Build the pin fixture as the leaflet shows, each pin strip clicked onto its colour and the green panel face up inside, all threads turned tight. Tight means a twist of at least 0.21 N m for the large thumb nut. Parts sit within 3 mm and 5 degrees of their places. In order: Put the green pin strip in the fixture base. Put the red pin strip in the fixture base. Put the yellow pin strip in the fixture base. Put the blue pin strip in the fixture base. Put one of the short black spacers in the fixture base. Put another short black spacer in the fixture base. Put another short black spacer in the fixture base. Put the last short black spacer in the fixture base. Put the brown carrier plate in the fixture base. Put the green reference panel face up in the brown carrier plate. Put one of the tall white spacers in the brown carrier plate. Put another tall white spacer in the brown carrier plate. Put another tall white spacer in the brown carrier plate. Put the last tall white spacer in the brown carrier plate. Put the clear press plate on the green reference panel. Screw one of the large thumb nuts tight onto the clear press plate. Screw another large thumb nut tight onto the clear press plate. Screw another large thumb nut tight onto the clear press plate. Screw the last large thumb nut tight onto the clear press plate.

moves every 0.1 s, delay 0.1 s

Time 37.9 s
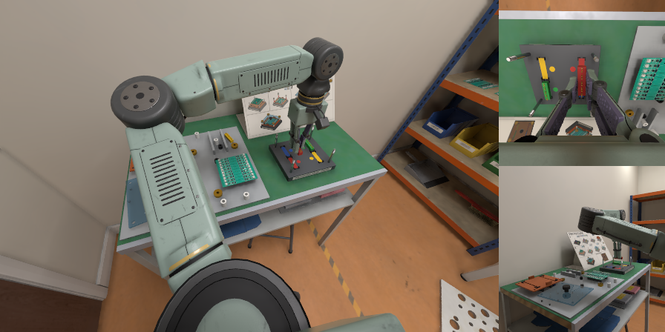C548 R540596360500600500405500469013e458544322

hold
hold
R499504501
R499509502
R499515501
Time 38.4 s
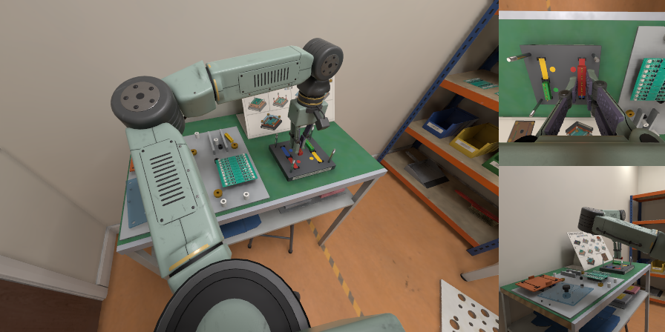C548 R539597361500600500405500469013e458545322

R500520500500501500500
R500522500
R500523500
R499520500
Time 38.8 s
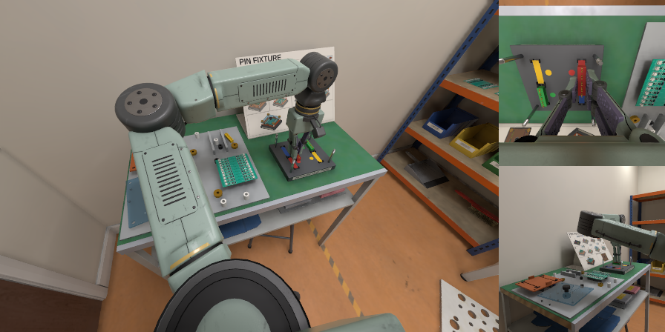C548 R539605361500600500405500470013e457549323

R500517500
R500514500
R500511500
R499509500
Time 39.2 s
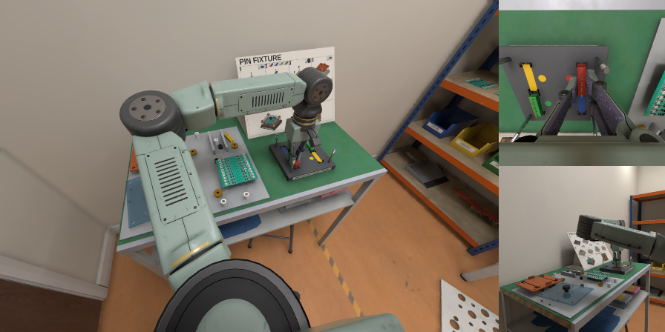C548 R539612361500600500405500470013e456552324

R500511500
R500515500
R499518500
hold
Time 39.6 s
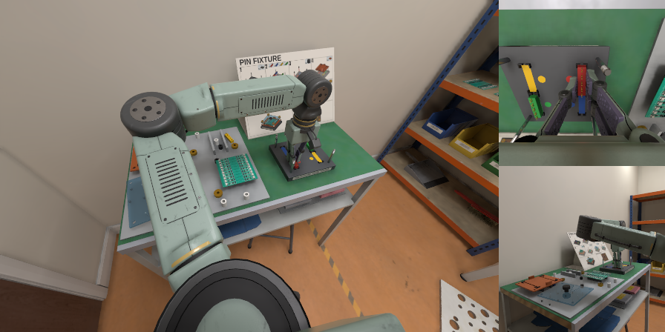C548 R540612361500600501405500470013e457553325

hold
R499512501
R499506501
R499502501
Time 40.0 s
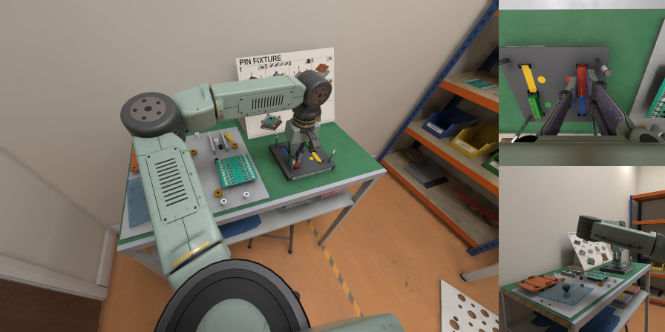C548 R539612361500600501405500470013e456552324

R499498500
hold
hold
R500497501499500500540
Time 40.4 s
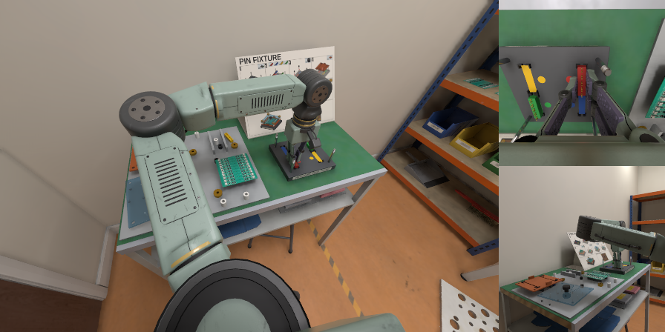C548 R539612361500600501405500470013e456552324

R500496501499500500540
R500496500499499500540
R500495499500500500540
R499485500500500500540
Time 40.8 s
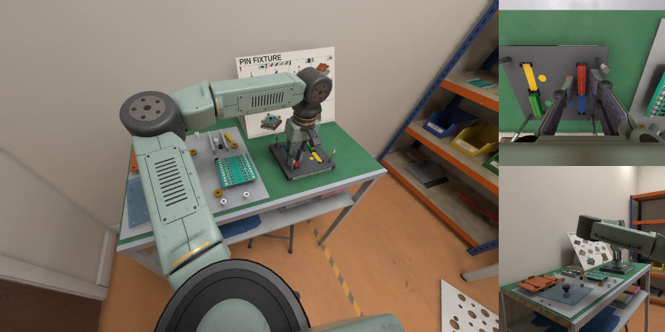C548 R539611361500600500405500469034e456551324

R498472501500498500540
R492461505500492500540
R485457510500485500540
R472464517500474500540
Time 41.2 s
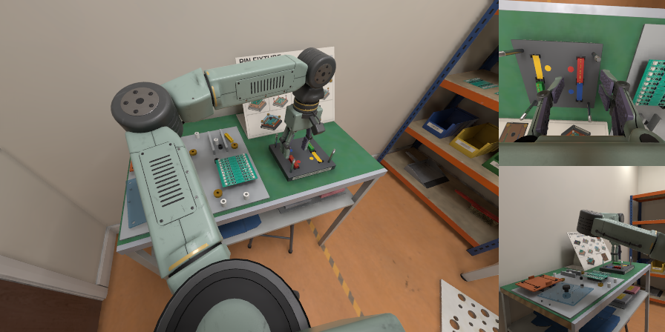C548 R536596363500600500409500459070e456545321

R463476522499465500535
R454489528499457500500
R448497532500451500500e483502490
R447501533500450501500e484506492
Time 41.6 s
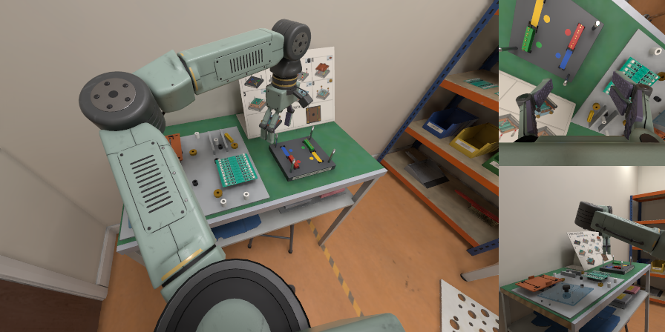C548 R519590373501600500446500416105e450541316

R445502533500448501500e487503492
R446508533500448501500
R448516531500450500500
R453527528501456500500
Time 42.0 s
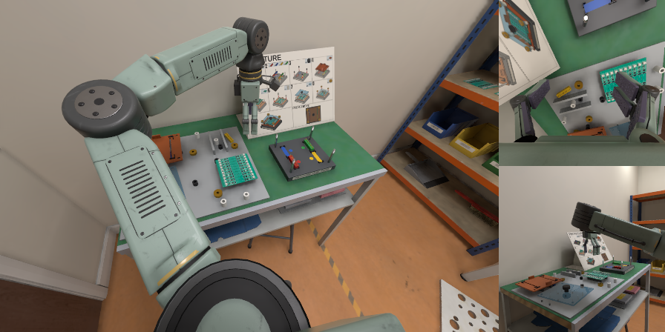C548 R497593387501600499516499401105e445543313

R460535524501463501500
R473539517501474501500
R485537510500485501500
R493528504500493500500
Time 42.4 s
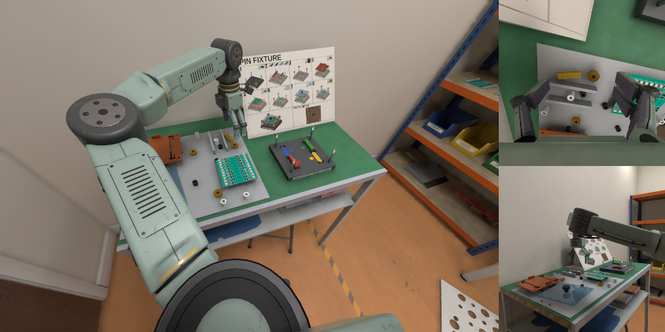C548 R484608394500600499553499415105e443549314

R498517501501498500500
R500507500
R501502500
hold
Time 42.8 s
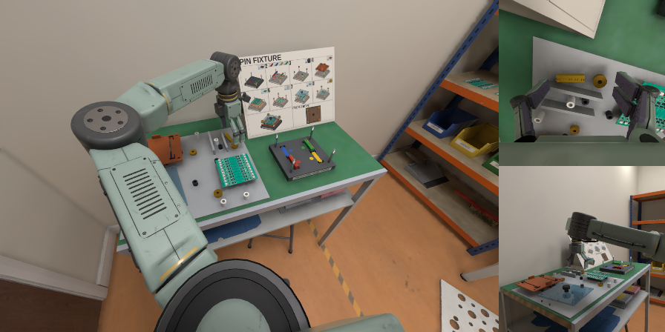C548 R484612394500600500555500416105e442551314

hold
R502504500
R503508500
R502515500
R500519500
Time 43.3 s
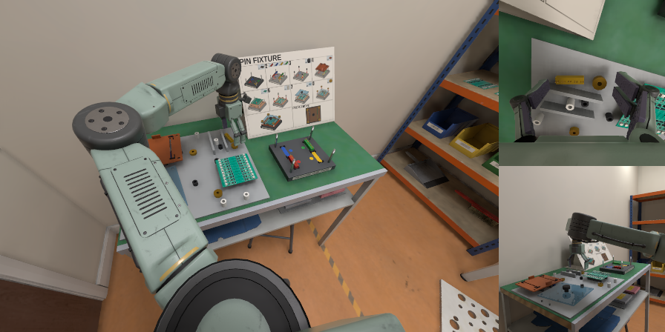C548 R484614394500600500555500416105e442553314

R500517500
R500512500
R501505498
R503502496
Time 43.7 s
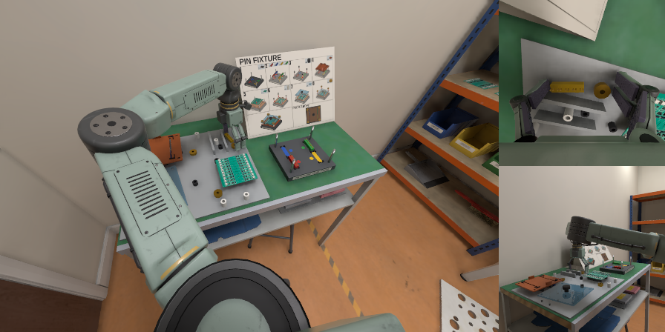C548 R484620394500600500555500416105e441555315

R506500493
R509500490
R510500488
R509500488
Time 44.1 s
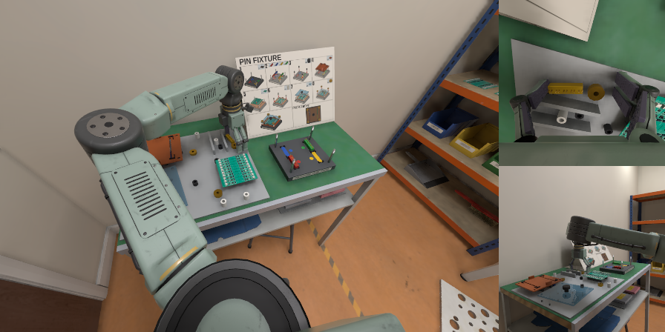C548 R487621391500600500555500416105e440554313

R507500491
R504499494
R502497498
R499494501
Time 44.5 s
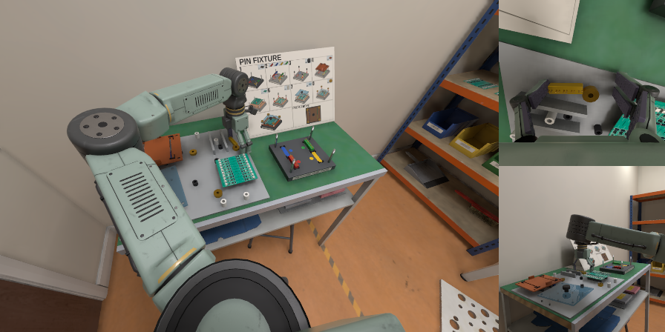C548 R490620388500600500555500416105e439553312

R499488501
R499482501
R500481500
R500486500
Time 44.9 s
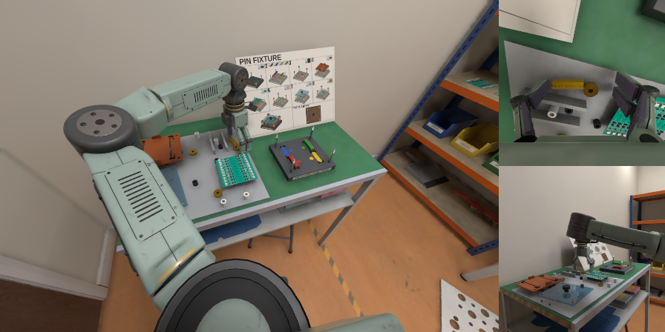C548 R489615388500600500555500416105e440551312

R500493500
hold
hold
hold
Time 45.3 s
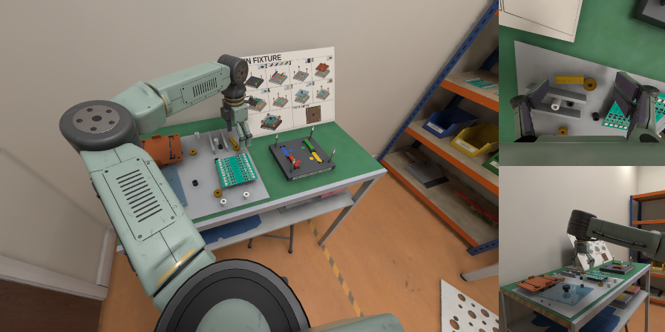C548 R489612388500600500555500416105e440550312

R500494500500497500460
R500486501500493500460
R499475502500486500460
R498470502500477500460
R497474503500467500460e504491499
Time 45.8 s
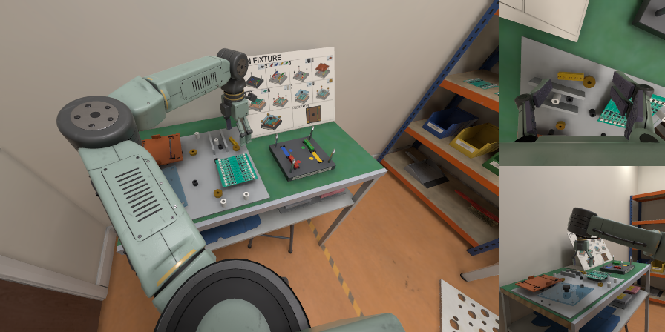C548 R489605389500600500566500425090e442545311

R495484504500458500460e503498502
R495494505499453500460
R495499504499451500460
R496504504500450500463e499505502
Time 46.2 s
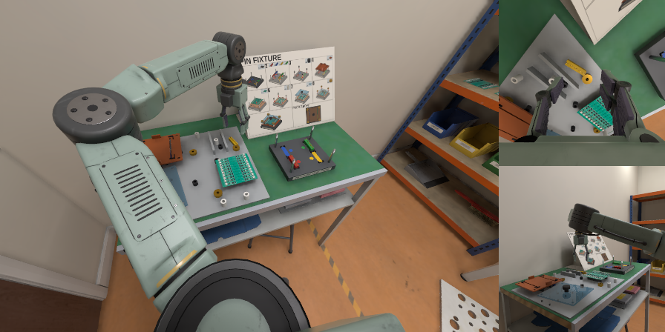C548 R487599390500600500597500475055e443543311

R495509504500452500500e497509502
R495517504500458500500e498508502
R497521503500466500500
R498520502500475500500
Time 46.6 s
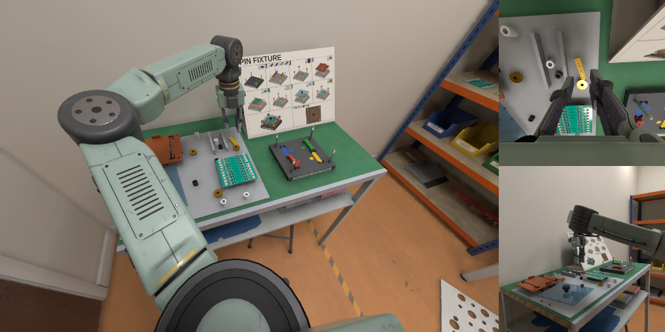C548 R485604392500600500592500538022e443546312

R499514501500485500500
R499507501
R500502500500498500500
hold
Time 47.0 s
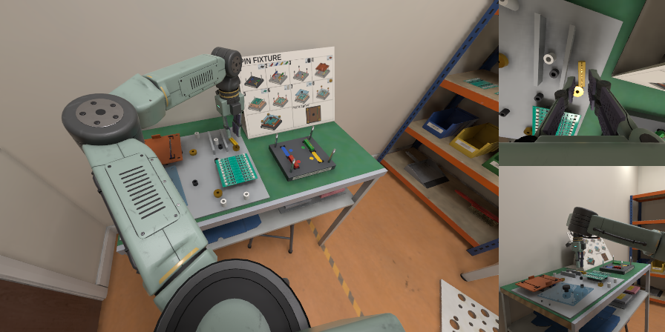C548 R485609392500600500584500555022e442547313

hold
R500503500
R500508500501501500500
R500514500
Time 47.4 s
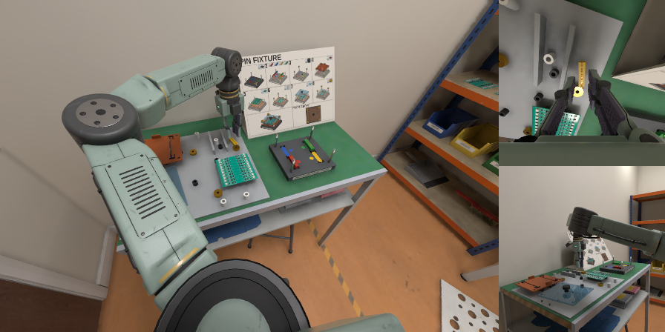C548 R485609392500600500584500555022e442548313

R500517500
R500516500
R500511500
R500505500
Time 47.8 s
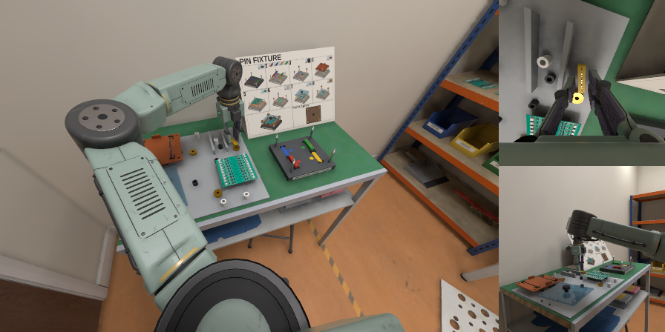C548 R485616392500600500584500554022e441550313

hold
hold
hold
R500500501500500500478
hold
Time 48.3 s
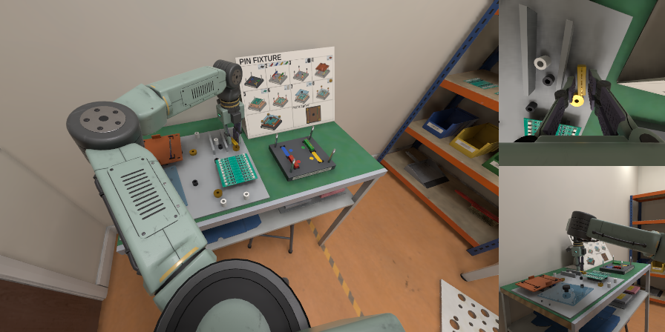C548 R485617392500600500584500554022e441551313

R500500500
hold
hold
hold
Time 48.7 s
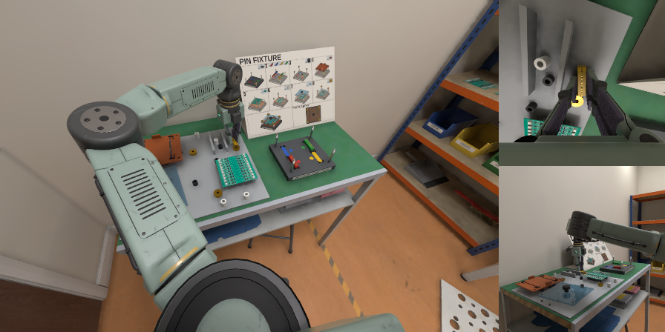C548 R485617392500600500584500554014e441551313

hold
hold
R500497500
R500490500
